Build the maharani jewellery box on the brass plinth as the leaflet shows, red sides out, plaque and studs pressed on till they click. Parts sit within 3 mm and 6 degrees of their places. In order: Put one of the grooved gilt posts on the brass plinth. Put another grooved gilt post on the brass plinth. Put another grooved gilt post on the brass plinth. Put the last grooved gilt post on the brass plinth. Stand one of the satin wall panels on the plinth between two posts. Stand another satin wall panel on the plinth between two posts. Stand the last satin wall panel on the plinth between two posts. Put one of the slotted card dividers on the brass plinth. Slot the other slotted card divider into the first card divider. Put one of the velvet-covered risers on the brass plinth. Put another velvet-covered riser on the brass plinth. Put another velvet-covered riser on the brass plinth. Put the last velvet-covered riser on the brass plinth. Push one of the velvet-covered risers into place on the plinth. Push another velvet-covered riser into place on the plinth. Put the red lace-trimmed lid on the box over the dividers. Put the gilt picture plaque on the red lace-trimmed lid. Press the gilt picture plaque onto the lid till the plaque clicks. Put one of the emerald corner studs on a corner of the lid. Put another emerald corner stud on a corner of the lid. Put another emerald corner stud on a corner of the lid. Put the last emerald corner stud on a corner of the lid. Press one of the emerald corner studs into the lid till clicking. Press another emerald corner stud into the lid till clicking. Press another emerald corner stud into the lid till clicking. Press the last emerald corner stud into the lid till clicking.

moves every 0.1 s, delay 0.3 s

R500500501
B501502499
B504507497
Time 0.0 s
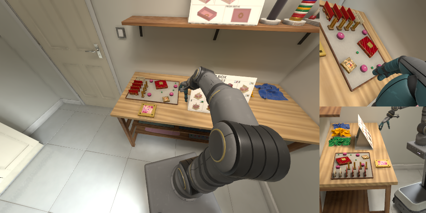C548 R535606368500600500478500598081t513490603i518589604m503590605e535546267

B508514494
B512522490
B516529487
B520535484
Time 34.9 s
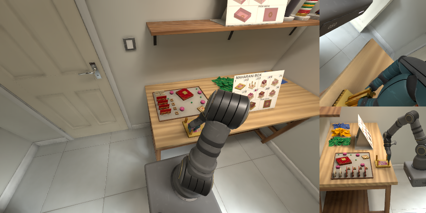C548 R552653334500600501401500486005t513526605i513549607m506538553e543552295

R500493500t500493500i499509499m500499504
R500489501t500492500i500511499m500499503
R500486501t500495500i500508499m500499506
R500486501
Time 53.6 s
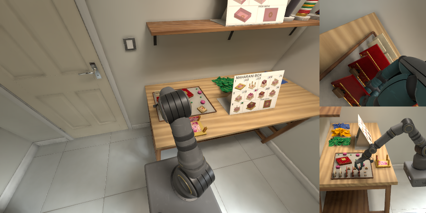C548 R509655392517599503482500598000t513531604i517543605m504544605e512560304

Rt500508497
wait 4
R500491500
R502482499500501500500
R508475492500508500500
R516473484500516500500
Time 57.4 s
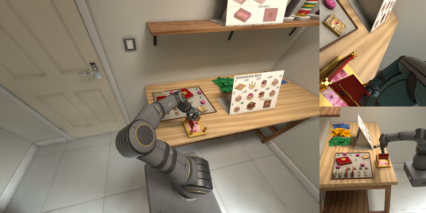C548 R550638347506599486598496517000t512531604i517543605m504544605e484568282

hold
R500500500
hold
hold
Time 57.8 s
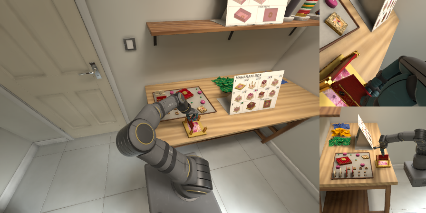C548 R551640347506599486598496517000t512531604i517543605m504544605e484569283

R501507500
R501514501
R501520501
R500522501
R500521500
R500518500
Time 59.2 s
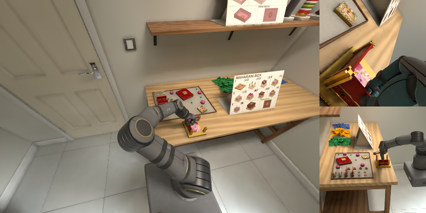C548 R551652347506599486598496517000t512531604i517543605m504544605e483572288

R501498500t500499500i500501500m500502500
R501491500t500498500i500502500m500502500
R499482502500498500500t500498500i500503500m500503500
R492479512501491500500t500494500i500507500m500507500
R484482522502482501500t501492500i500511499m500510500
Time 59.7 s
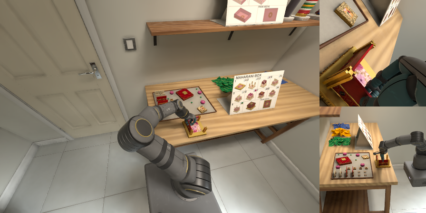C548 R550652347506599486598496517003t512530604i517544606m503545605e483572288

R475489534502473502500t501494501i500510500
R469495541502468502500
R467499544502465502500t500499500
R466500545503464503500
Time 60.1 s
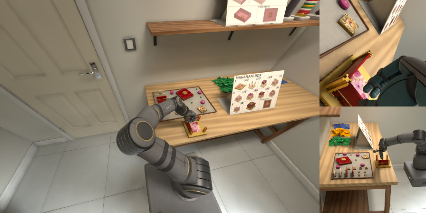C548 R547645352508599488595497531017t512523604i517553605m503554605e485568283

R466500545502464504500
R467501545502464504500
R467502545501464504500
R467503546502463504500
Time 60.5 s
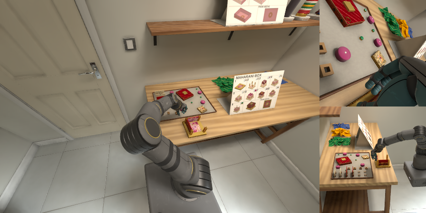C548 R535645368509599494573498569023t513522604i517557605m503557605e492562285

R466504546501463504500
R467505546501464505500
R468505544500466505500
R471505541500468505500
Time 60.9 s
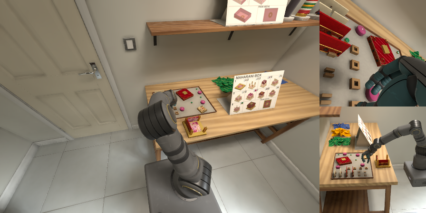C548 R522646385506600498534500594023t513521604i517557606m503557605e505558295

R477506532500475504500
R485508522500483503500
R492507511501491502500
hold
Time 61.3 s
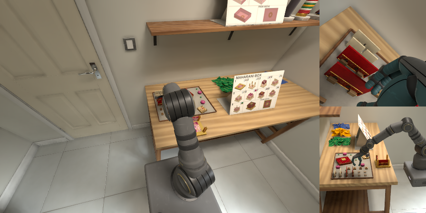C548 R511648399503600499497501600023t513521604i517557606m503557605e516560306

R500501501500499501500
hold
hold
R500507500t500503501i500497500m500498501
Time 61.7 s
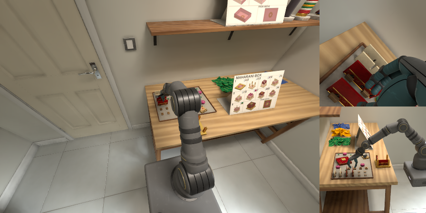C548 R507650404501600500481500598023t513521604i517557606m503557605e522564312

R499513500t500505501i500494500m500496501
R500514500t500505500m500495500
R500510500t500506500i500494500m500494500
R501505500t500506500i500494500m500494500
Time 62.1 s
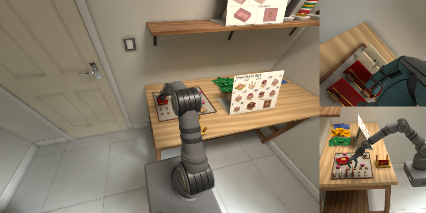C548 R507651405500600500481500598021t513522605i517556606m503556605e522565313

Rt500505500i500494500m500495500
Rt500506500i500493500m500494500
Rt500506500i500494500m500494500
Rt500504499i500496499m500499499
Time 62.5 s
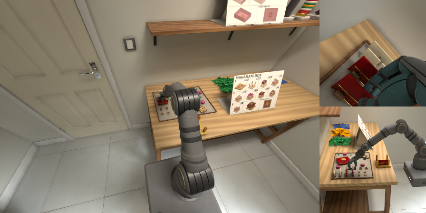C548 R507655405500600500481500598009t513528605i517549606m503550606e522566314

Rt501506497i500496498m500499498
Rt501511495i499494497m500498498
Rt501512495i499492496m500497498
hold
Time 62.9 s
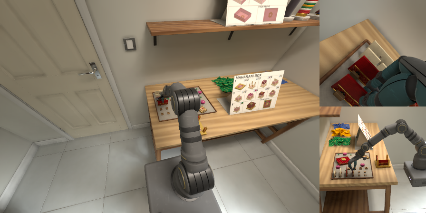C548 R507655405500600500481500598001t513531606i518545606m503545606e522566314

Rt502511497i500492497
Ri500494498
Rt502511496
hold
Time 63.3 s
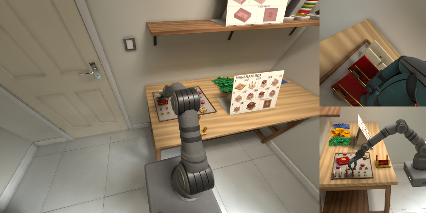C548 R507655405500600500481500598000t513533604i517545605m503546605e522566314

hold
Ri499493497
hold
hold
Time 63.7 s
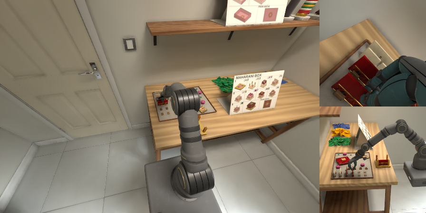C548 R507655405500600500481500598000t513533604i518545606m503546605e522566314

hold
hold
R500490500
R502481499500498500500
R512474491500492500500
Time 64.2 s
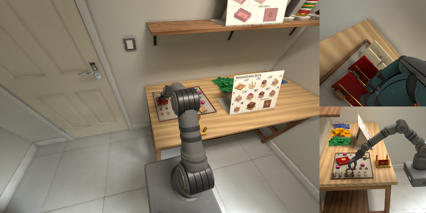C548 R507655405500600500481500598000t513533604i517545605m503546605e522566314

R525473481500484500500
R538472471500476500500
R546472464500470500500
R550473460500466500500e544486470
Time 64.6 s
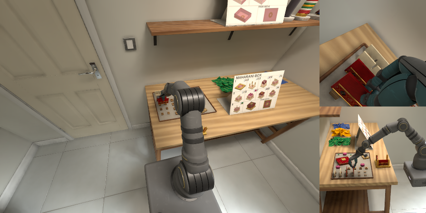C548 R511647401500600500473500596000t513533604i517545605m503546605e529561310

R552476458500464501500
R553481457499463501500
R554486457499463501500
R555492456499463501500
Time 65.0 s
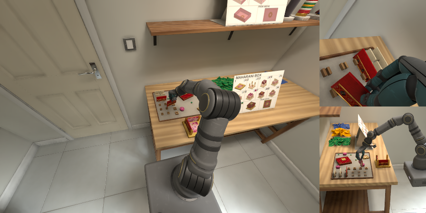C548 R528638388501600500437500578000t513533604i517545605m503546605e545555299

R556496456499463500500
R556499456499462500500
R555500456499462500500
R554501457499464500500
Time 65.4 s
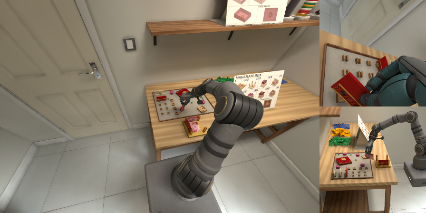C548 R548634371500600501409500541000t513533604i517545605m503546605e554555295

R550502460499467500500
R539506469499474500500
R526509479499482500500
R513507489499491500500
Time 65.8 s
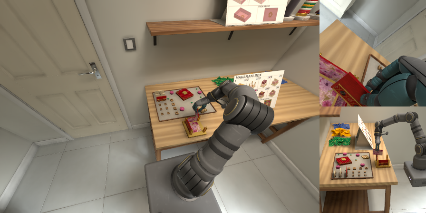C548 R567634356500600501400500497000t513533604i517545605m503546605e561559294

hold
R501501499
hold
hold
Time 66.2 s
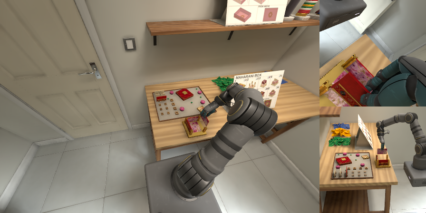C548 R574636350500600500402500481000t513533604i517545605m503546605e564561294

R500501501498498501500
R500502502497496501500
R500503502
hold
R499503500
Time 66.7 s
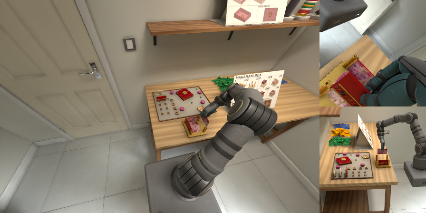C548 R574637350499600499402499480000t513533604i517545605m503546605e565562296

R499505500500500501500
R500507501
R500507501
hold
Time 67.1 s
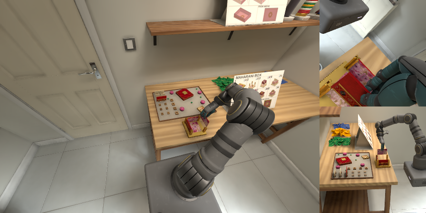C548 R574638350499600497403498478000t513533604i517545605m503546605e565562296

R500502500
hold
hold
hold
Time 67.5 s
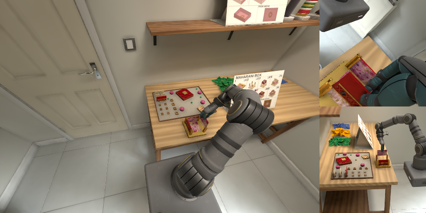C548 R574640350498600497403497478000t513533604i517545606m503546605e566563297

R499506500
R499513500
R500520500
R500522501
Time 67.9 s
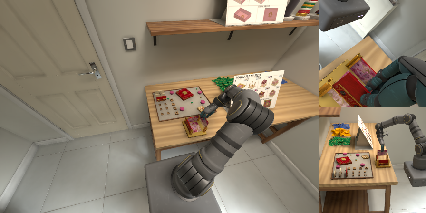C548 R574640350498600498403497478000t513533604i517545606m503546605e566564297

R500521501
R499518500
R500513500
R500508500
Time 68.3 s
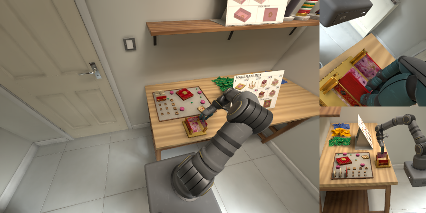C548 R574646350498600497403497477000t513533604i517545606m503546605e568566298

hold
R500501500
hold
hold
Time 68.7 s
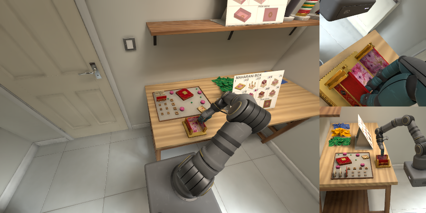C548 R574652350498600497403497478000t513533604i517545606m503546605e569568300

R500500501t501505498i500496498m500498499
Rt499500500i500499500m500500501
Rt500499500i500501500m500501500
R500498500t500499500i500502500m500502500
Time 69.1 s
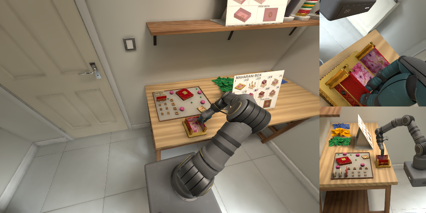C548 R574652350498600498403497478000t513533604i518546605m503546605e569568300

R500491500t500498500i500502500m500503500
R498482502500501500500t500497500i500503500m500503500
R489477511499507499500t500492500i500509500m500508500
R477479522497515499500t500491500i500509500m500508500
R465485535495523499500
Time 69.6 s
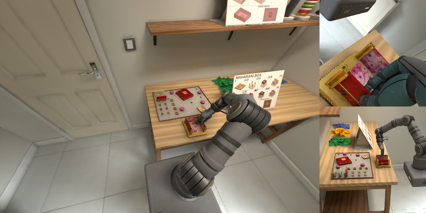C548 R574651350498600497403497478004t513531604i518548606m503548605e569567299

R457491543494528500500
R453494547494531500500
R452496547494533501500
R452497548494533502500
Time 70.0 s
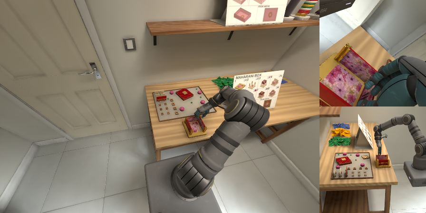C548 R565644359499600494400498498022t513522604i518557606m503556605e564565301

R453498548494533502500
R452500548494533503500
R452501547495533503500
R453504547495533504500
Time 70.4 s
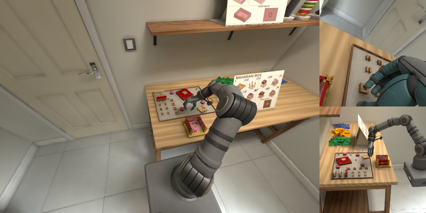C548 R548642376493599487407499538023t513522604i518557606m503557605e558565307

R453505547496533505500
R453508547496534505500
R454508546497533505500
R456510544498531505500
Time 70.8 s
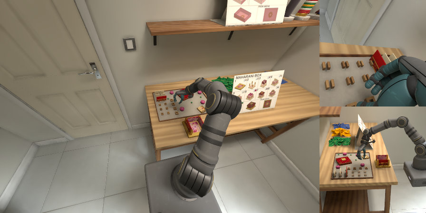C548 R530642393483597484431500572023t513522604i518557606m503557605e550568313

R460512540499528505500
R470514529499522504500
R481516518500514502500
R492511509500507501500
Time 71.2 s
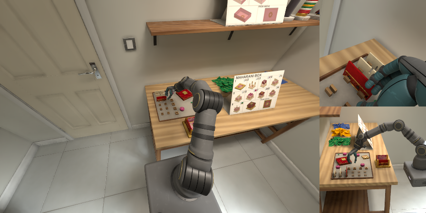C548 R513645410471595489465500594023t513522604i518557606m503557605e540573320

hold
R500501501
hold
hold
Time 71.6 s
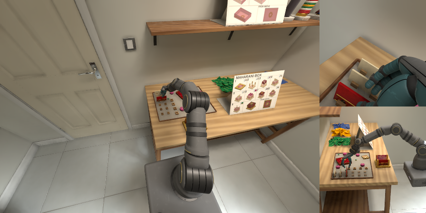C548 R506650417466594493481501598023t513522604i518557606m503557605e536576323

R500506500501500500500t500505500i500493500m501495500
R500512500
R500514500t500505500i500493499m500495500
R500511499t500504500i500493499m500495500
Rt500504500i500494500m500495500
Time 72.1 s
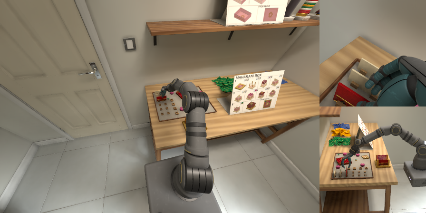C548 R506652417466594494481500598018t513524604i518554606m503555605e536577324

R501502500t500504500m500495500
Rt500504500i500495500m500495500
Rt500504500i500496500m500495500
Rt499502500m500497500
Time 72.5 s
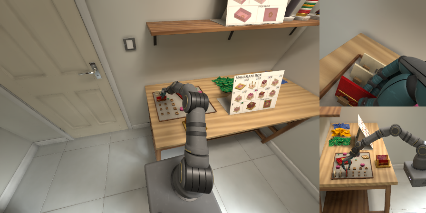C548 R506655417466594494481500598008t513528604i518547605m504549605e536578324

Rt500504498i499496498m500500499
Rt500509497i499494497m500499498
Rt501512496i499493497m500498498
Rt501512496
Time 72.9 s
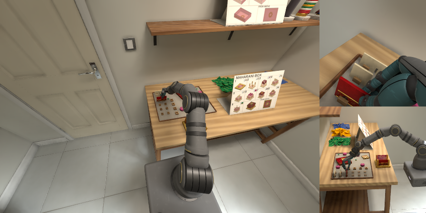C548 R506655417466594494481500598002t513530605i518544606m504545606e536578324

Rt502512496i500495498
Ri500497499
hold
Rt501512496
hold
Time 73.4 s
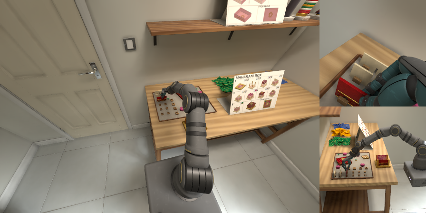C548 R506655417466594494481500598000t513530605i517542605m503544604e536578324

Rt500511496
hold
hold
hold
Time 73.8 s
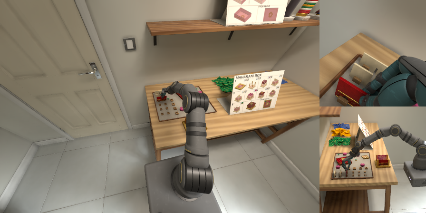C548 R506655417466594494481500598000t513531604i518543606m503544604e536578324

hold
R500490500
R502481498
R510475487
R520475474
R530475460
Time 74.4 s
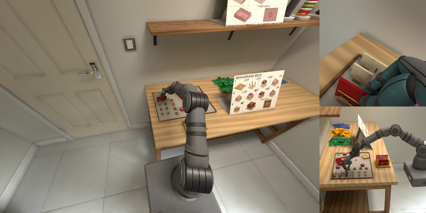C548 R506654417466594494481500598000t513531604i518543606m503544604e536577323

R536476452
R539477447
R540478446
R541481445
